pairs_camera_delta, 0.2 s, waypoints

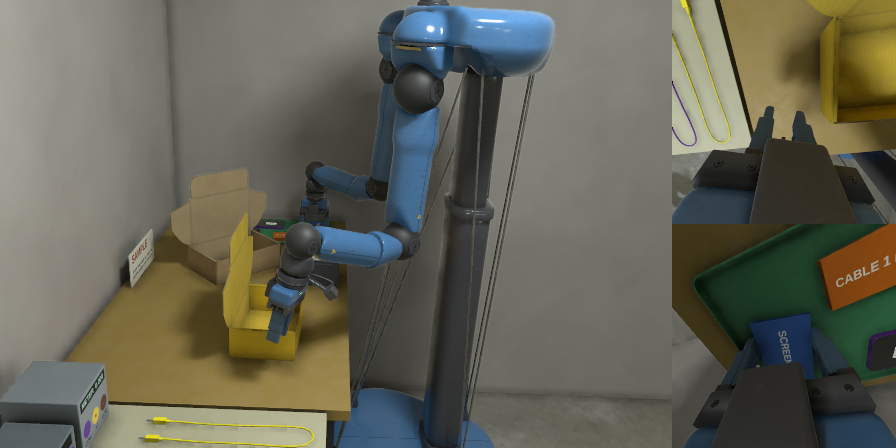R -80 24 2198, -4 94 34, -99 -9 13, 76. L -128 236 1305, -26 91 33, 32 -24 92, 29. Base. Camera 798, 4 -94 -34

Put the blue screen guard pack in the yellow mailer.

R: grip=-2 | base forward=+0 left=+0 turn_left=+0.0
